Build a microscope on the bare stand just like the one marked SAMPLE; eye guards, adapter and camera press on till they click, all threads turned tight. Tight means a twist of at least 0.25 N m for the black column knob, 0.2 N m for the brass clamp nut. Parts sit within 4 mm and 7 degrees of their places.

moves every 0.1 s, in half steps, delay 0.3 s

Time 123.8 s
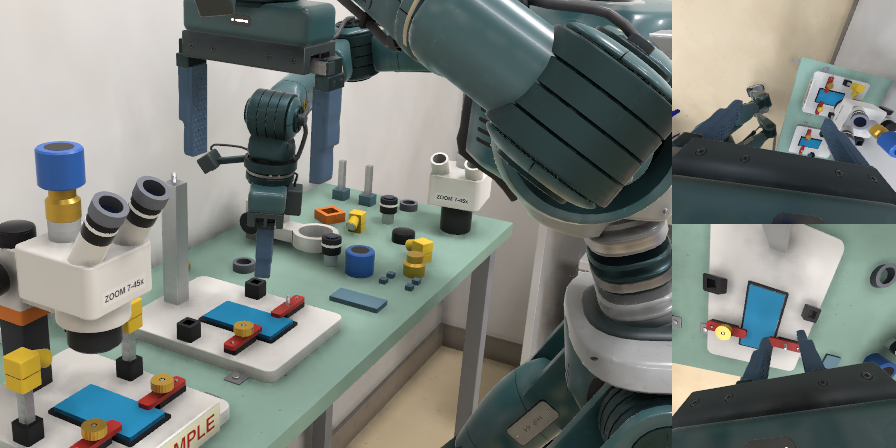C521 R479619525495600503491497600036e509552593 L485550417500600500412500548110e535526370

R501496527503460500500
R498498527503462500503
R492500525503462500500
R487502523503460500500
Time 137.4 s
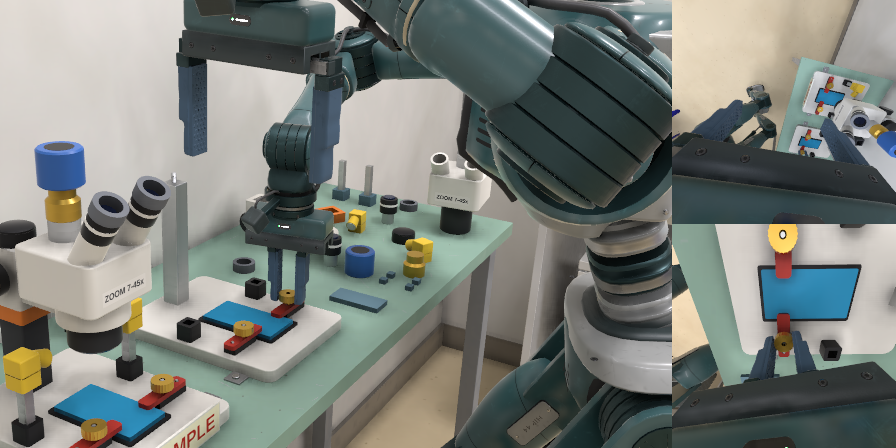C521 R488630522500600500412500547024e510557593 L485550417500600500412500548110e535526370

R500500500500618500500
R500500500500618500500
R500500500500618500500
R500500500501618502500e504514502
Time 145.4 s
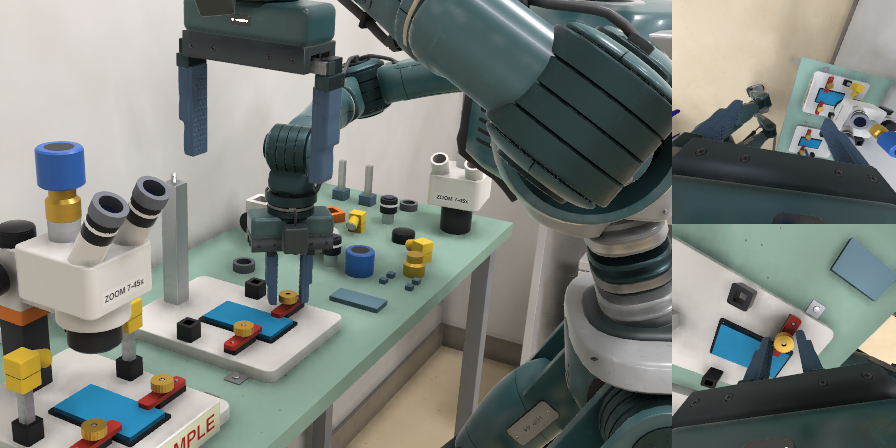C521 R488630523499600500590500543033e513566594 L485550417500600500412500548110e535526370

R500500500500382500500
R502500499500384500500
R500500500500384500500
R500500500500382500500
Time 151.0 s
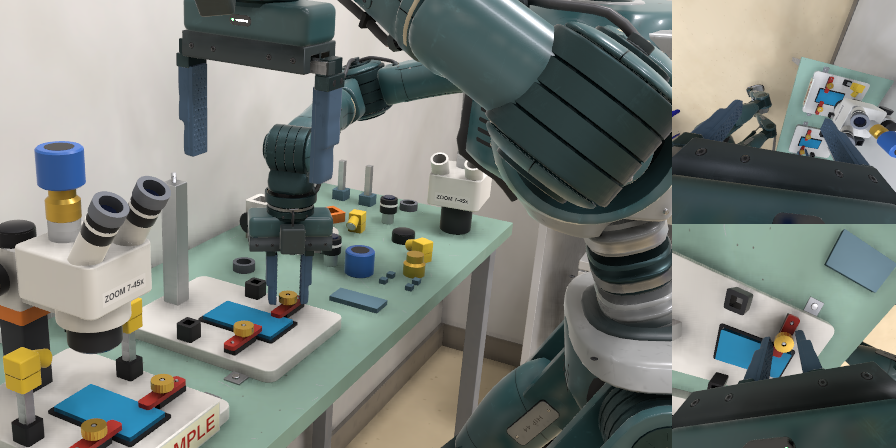C521 R488631523500600500594500534033e513567593 L485550417500600500412500548110e535526370

R500498500500384500500
R500498500500384500500e492476496
R502500499500384500500
R500500500500382500500
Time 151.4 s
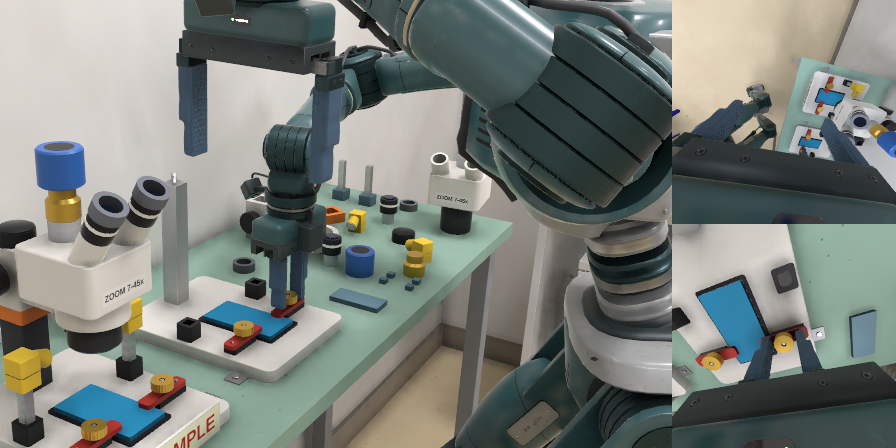C521 R488630523500600500536500593033e512563593 L485550417500600500412500548110e535526370

R500500500500382500500
R500500500500384500500
R500500500500384500500
R500500500500382500500e495480497
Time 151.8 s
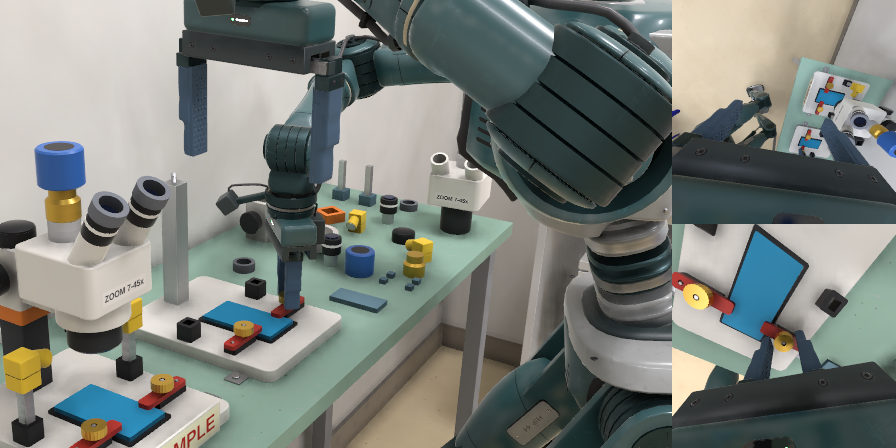C521 R488630523500600500453500588033e510559593 L485550417500600500412500548110e535526370

R500500500500384500500
R500500500500382500500
R500500500499382498500
R500500500500382500500
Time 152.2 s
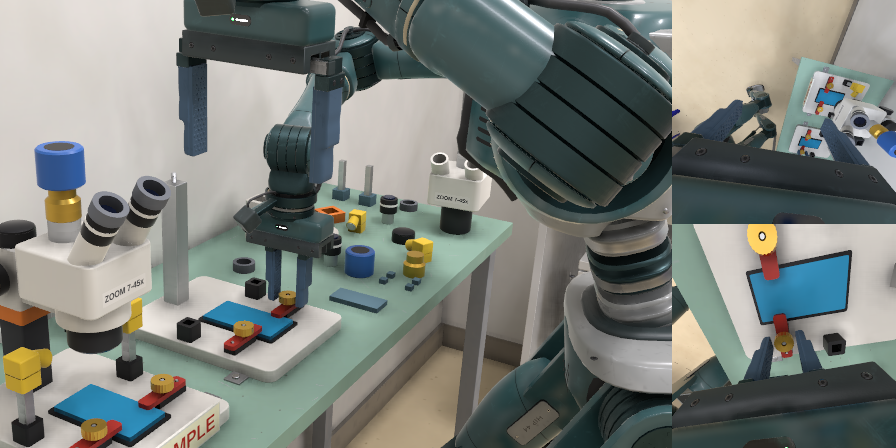C521 R488630523499600500403499523033e509555592 L485550417500600500412500548110e535526370

R500500500500382500500
R500500500500384500500e494480492
R500500500502382499500
R500500500500384500500
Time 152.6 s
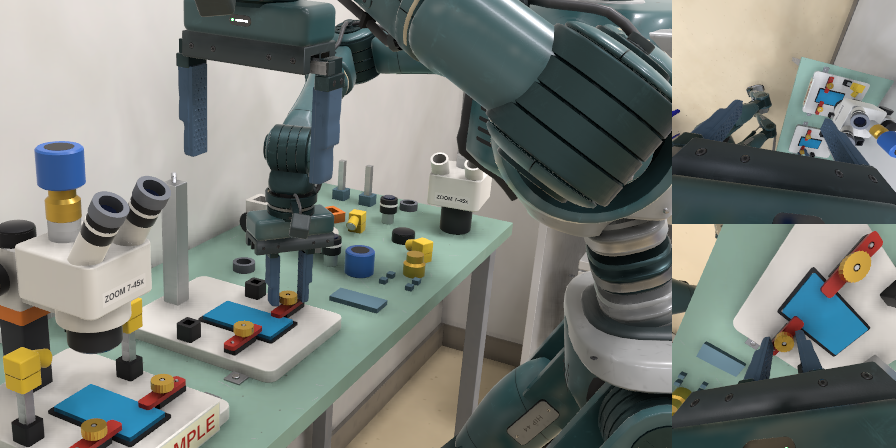C521 R488630522499600500419499441033e509553592 L485550417500600500412500548110e535526370

R500500500500390500467
R500500500500430500500
hold
hold
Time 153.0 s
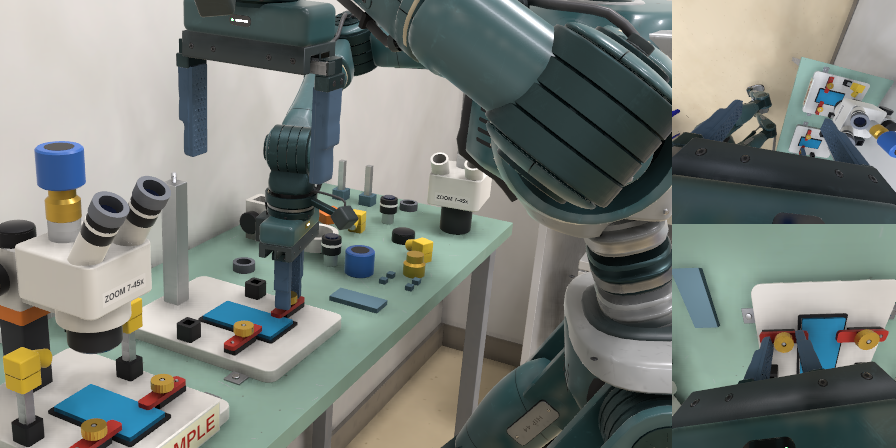C521 R488631523499600500489500401031e508550591 L485550417500600500412500548110e535526370

R500500500500508500500
R500500500500546500500
R500500500500590500500
R500500500500614500500
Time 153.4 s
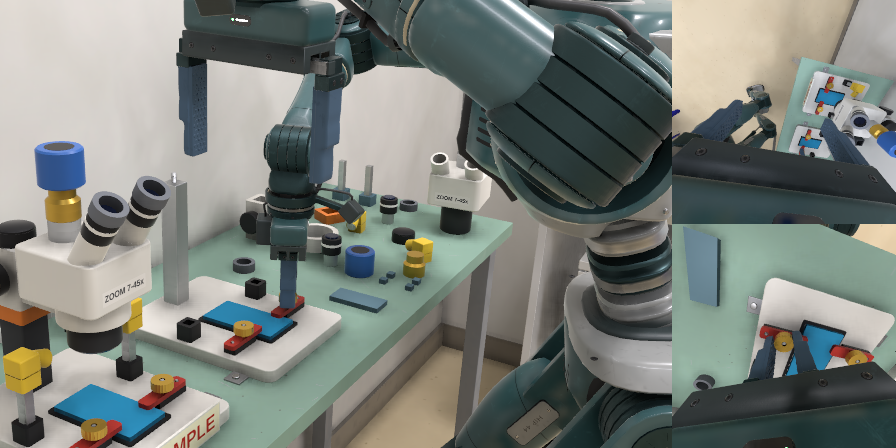C521 R488630523499600500499500400025e508549591 L485550417500600500412500548110e535526370

R500500500500618500500
R500500500500616500500e502508503
R500500500500616500500
R500500500500616500500
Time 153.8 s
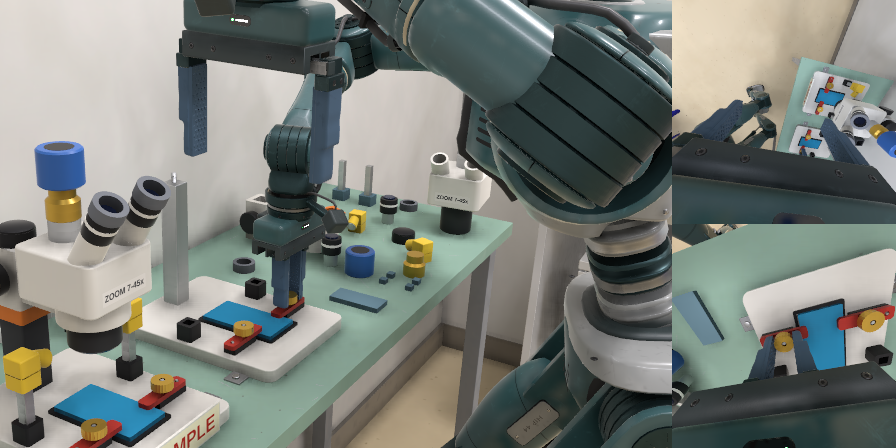C521 R488630522499600500432500427025e508552591 L485550417500600500412500548110e535526370

R500500500500620500500
R500500500500618500500
R500500500500616500500
R500500500500616500500e504510505
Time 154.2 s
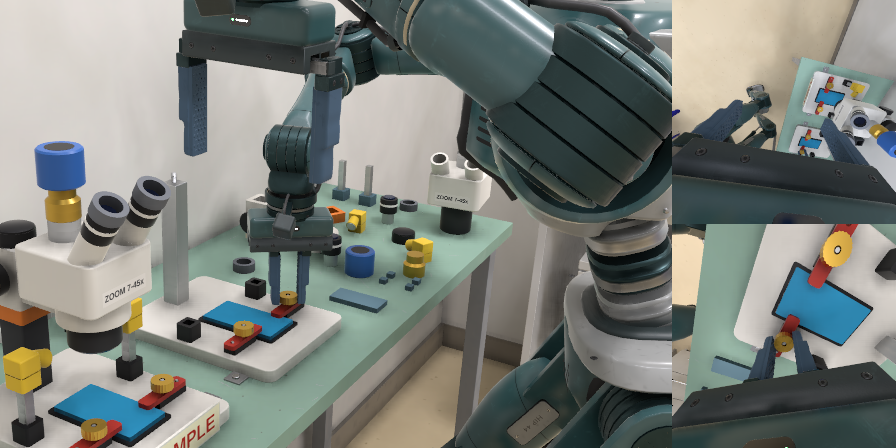C521 R488631522500600500400500504025e509555592 L485550417500600500412500548110e535526370

R500500500500618500500
R500500500500618500500
R500500500500618500500
R500500500500618500500
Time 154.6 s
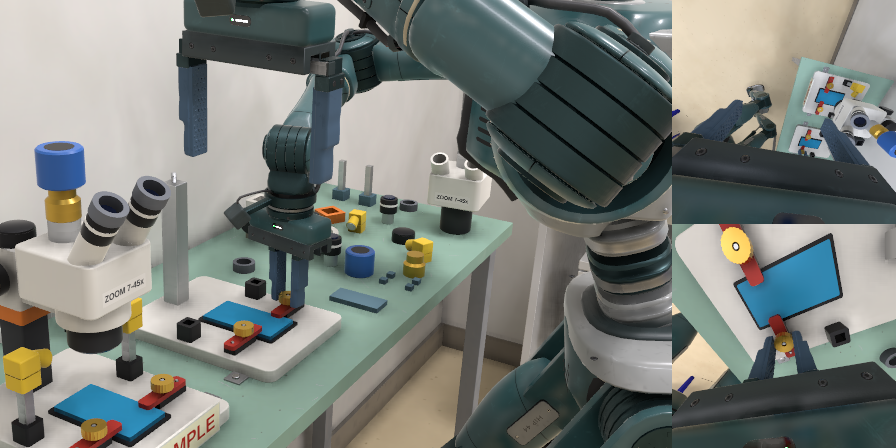C521 R488631522500600500437500578025e510558593 L485550417500600500412500548110e535526370

R500500500500616500500
R500500500501616502500
R500500500501616502500e504512502
R500500500500618500500
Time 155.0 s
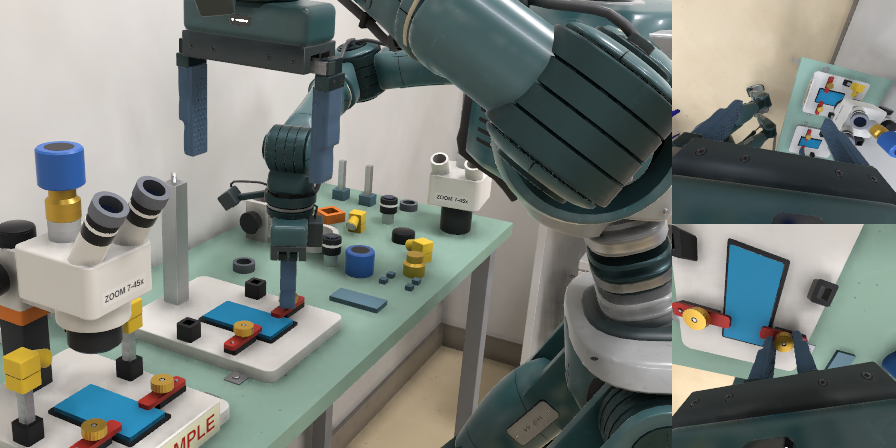C521 R488631522500600500518500598025e511562593 L485550417500600500412500548110e535526370

R500500500500618500500
R500500500500616500500
R500500500500610500500
R500500500500572500500
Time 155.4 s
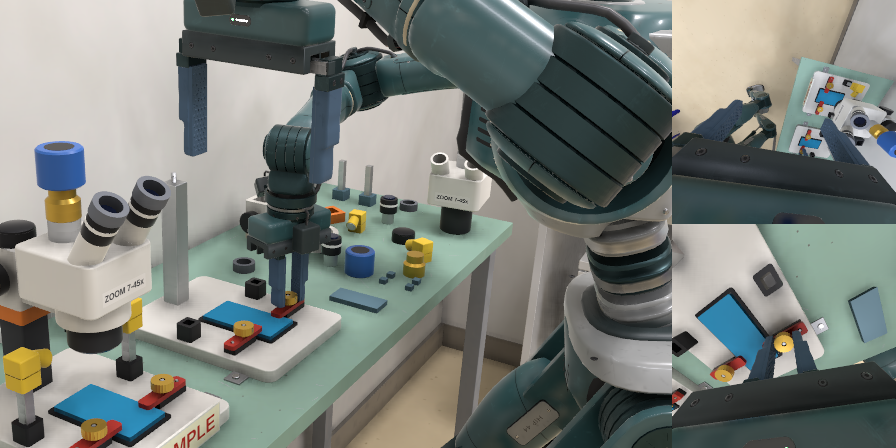C521 R488631522500600500586500551025e512566593 L485550417500600500412500548110e535526370

hold
hold
hold
R500500500500500500510
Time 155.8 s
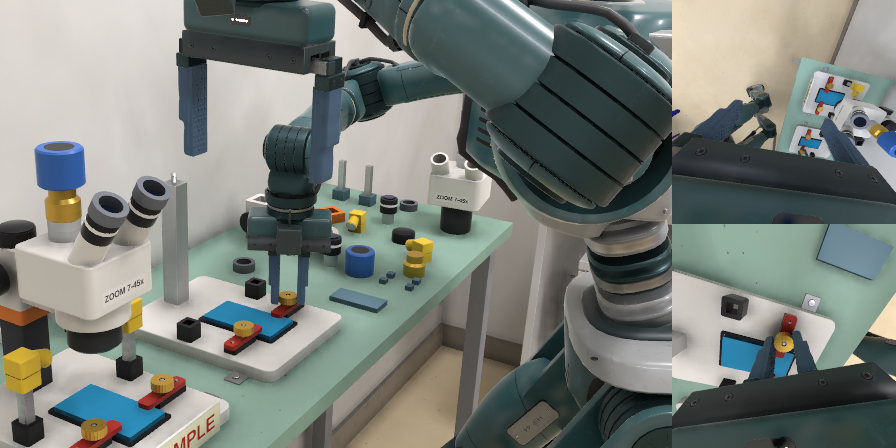C521 R488631522500600500600500501025e514569593 L485550417500600500412500548110e535526370

R500500500500500500508
hold
hold
R500500500500474500500
R500500500500430500500
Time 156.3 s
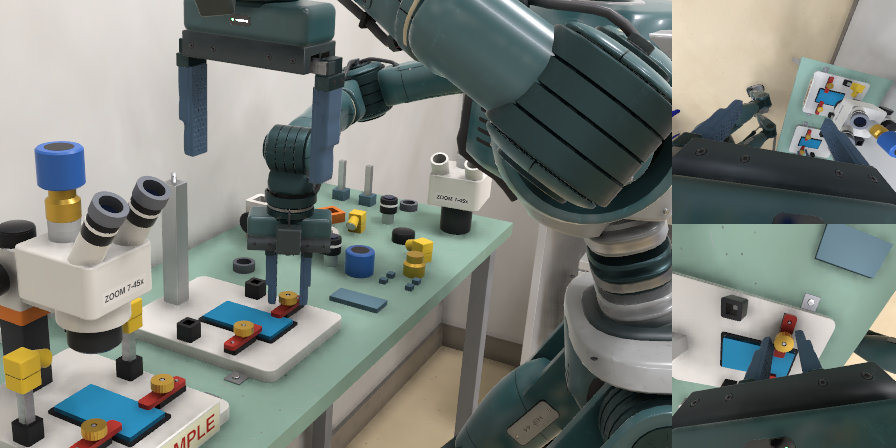C521 R488631522500600500600500500033e514569593 L485550417500600500412500548110e535526370

R500500500500398500500e493478501
R500500500500386500500
R500500500500386500500
R500500500500384500500
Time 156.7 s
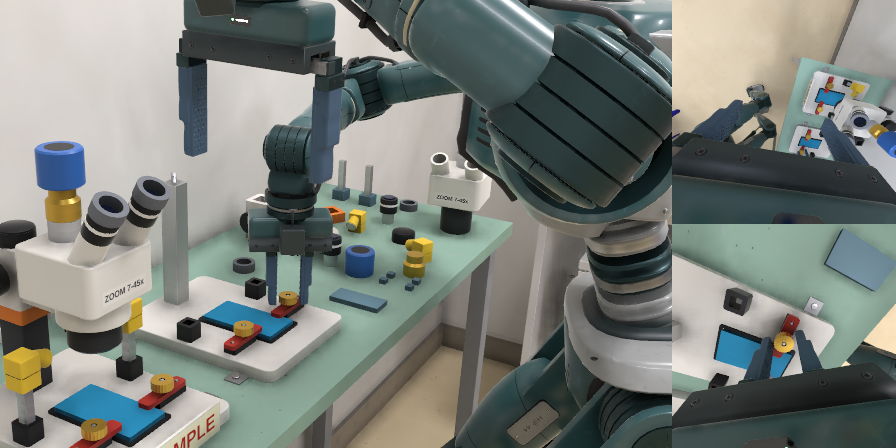C521 R488631523500600500594500533033e513567593 L485550417500600500412500548110e535526370

R500500500500384500500e493476501
R500500500500384500500
R500498500500384500500
R502500499500384500500
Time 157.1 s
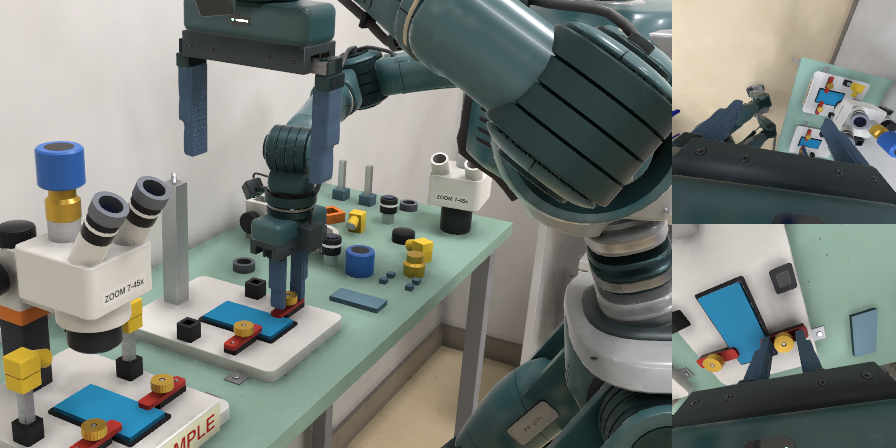C521 R488631523500600500539500592033e511562593 L485550417500600500412500548110e535526370

R502500499500384500500
R500500500500384500500
R500500500500384500500e493478495
R500500500500384500500
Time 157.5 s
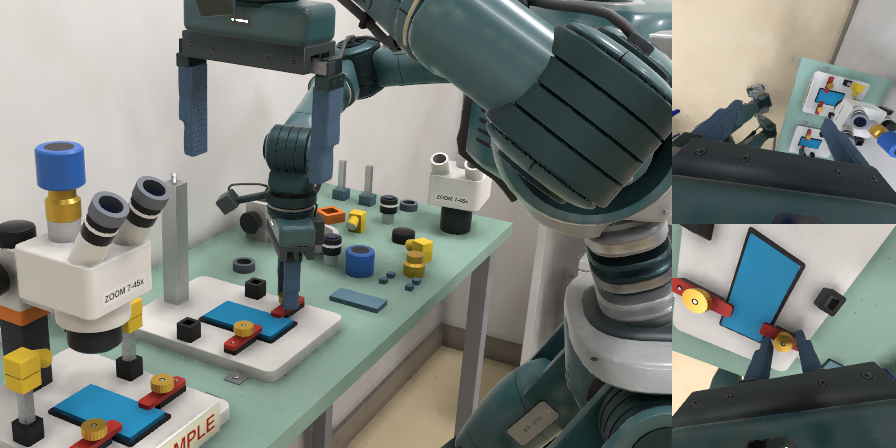C521 R488631522500600500456500590033e510559593 L485550417500600500412500548110e535526370

R500500500500386500500
R500500500500384500500
R500500500500384500500
R500500500500384500500
